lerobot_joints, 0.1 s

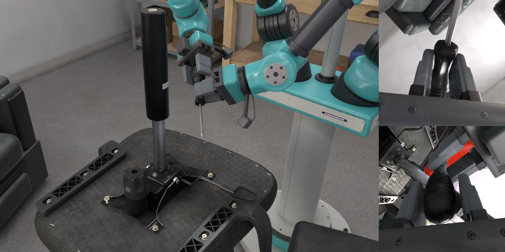R joints -9 29 103 74 19 -54, 647 -69 1046, 58 63 -51, -11 69 72, 43. L joints -15 39 116 -60 -33 -41, 672 -29 1019, 47 -79 -39, 64 0 77, 24. Camera 1319 519 1450, -63 -57 -53, -67 74 0
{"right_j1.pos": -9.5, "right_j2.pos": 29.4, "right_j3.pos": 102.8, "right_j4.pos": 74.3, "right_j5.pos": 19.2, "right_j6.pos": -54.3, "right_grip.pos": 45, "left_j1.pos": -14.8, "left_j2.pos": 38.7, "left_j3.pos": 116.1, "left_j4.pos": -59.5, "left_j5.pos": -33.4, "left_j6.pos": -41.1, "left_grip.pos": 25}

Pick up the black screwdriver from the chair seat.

{"right_j1.pos": -9.4, "right_j2.pos": 30.0, "right_j3.pos": 101.2, "right_j4.pos": 69.0, "right_j5.pos": 20.8, "right_j6.pos": -49.3, "right_grip.pos": 45, "left_j1.pos": -14.8, "left_j2.pos": 38.7, "left_j3.pos": 116.1, "left_j4.pos": -59.5, "left_j5.pos": -33.4, "left_j6.pos": -41.0, "left_grip.pos": 0}
